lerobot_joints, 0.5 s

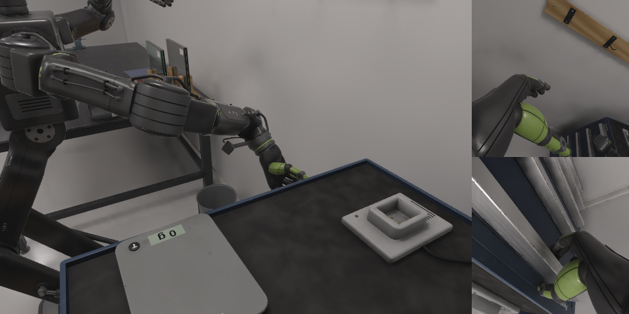R joints 78 53 -105 83 36 -80 -65, 537 -519 121, 39 -92 -7, -2 7 -100, 41, tips 15 19 124, 24 74 125, 6 74 125, -10 41 64, -22 40 58. L joints 94 51 -40 130 81 -88 126, 396 97 524, 25 -84 -48, -91 -37 17, 96, tips 15 12 123, 21 -106 124, 4 -106 125, -13 -107 122, -28 -104 102. Torso joints 454. Camera 140 -955 553, 38 77 -51, 89 -45 -1
{"right_j1.pos": 78.2, "right_j2.pos": 53.4, "right_j3.pos": -105.0, "right_j4.pos": 83.0, "right_j5.pos": 36.0, "right_j6.pos": -79.8, "right_j7.pos": -65.0, "right_grip.pos": 42, "right_thumb_x.pos": 14.6, "right_thumb_y.pos": 18.8, "right_thumb_z.pos": 124.1, "right_index_x.pos": 24.1, "right_index_y.pos": 74.4, "right_index_z.pos": 125.0, "right_middle_x.pos": 5.8, "right_middle_y.pos": 74.3, "right_middle_z.pos": 124.7, "right_ring_x.pos": -9.8, "right_ring_y.pos": 41.3, "right_ring_z.pos": 64.0, "right_little_x.pos": -21.7, "right_little_y.pos": 39.8, "right_little_z.pos": 58.0, "left_j1.pos": 93.6, "left_j2.pos": 51.3, "left_j3.pos": -39.7, "left_j4.pos": 130.4, "left_j5.pos": 80.8, "left_j6.pos": -88.1, "left_j7.pos": 126.2, "left_grip.pos": 100, "left_thumb_x.pos": 15.0, "left_thumb_y.pos": 12.0, "left_thumb_z.pos": 123.1, "left_index_x.pos": 21.1, "left_index_y.pos": -105.6, "left_index_z.pos": 124.2, "left_middle_x.pos": 4.0, "left_middle_y.pos": -106.2, "left_middle_z.pos": 125.3, "left_ring_x.pos": -12.6, "left_ring_y.pos": -106.9, "left_ring_z.pos": 121.5, "left_little_x.pos": -28.2, "left_little_y.pos": -104.4, "left_little_z.pos": 102.2, "t1.pos": 453.8}

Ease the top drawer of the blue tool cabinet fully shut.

{"right_j1.pos": 78.1, "right_j2.pos": 52.9, "right_j3.pos": -104.9, "right_j4.pos": 84.2, "right_j5.pos": 35.9, "right_j6.pos": -81.2, "right_j7.pos": -64.1, "right_grip.pos": 52, "right_thumb_x.pos": 14.6, "right_thumb_y.pos": 12.8, "right_thumb_z.pos": 124.1, "right_index_x.pos": 24.1, "right_index_y.pos": 81.4, "right_index_z.pos": 125.0, "right_middle_x.pos": 5.8, "right_middle_y.pos": 81.3, "right_middle_z.pos": 124.7, "right_ring_x.pos": -9.8, "right_ring_y.pos": 40.5, "right_ring_z.pos": 66.2, "right_little_x.pos": -20.9, "right_little_y.pos": 38.8, "right_little_z.pos": 59.7, "left_j1.pos": 93.6, "left_j2.pos": 51.3, "left_j3.pos": -39.8, "left_j4.pos": 130.3, "left_j5.pos": 80.7, "left_j6.pos": -88.0, "left_j7.pos": 126.2, "left_grip.pos": 100, "left_thumb_x.pos": 15.0, "left_thumb_y.pos": 11.9, "left_thumb_z.pos": 123.1, "left_index_x.pos": 21.1, "left_index_y.pos": -105.6, "left_index_z.pos": 124.2, "left_middle_x.pos": 4.0, "left_middle_y.pos": -106.2, "left_middle_z.pos": 125.3, "left_ring_x.pos": -12.6, "left_ring_y.pos": -106.9, "left_ring_z.pos": 121.5, "left_little_x.pos": -28.2, "left_little_y.pos": -104.4, "left_little_z.pos": 102.2, "t1.pos": 453.8}
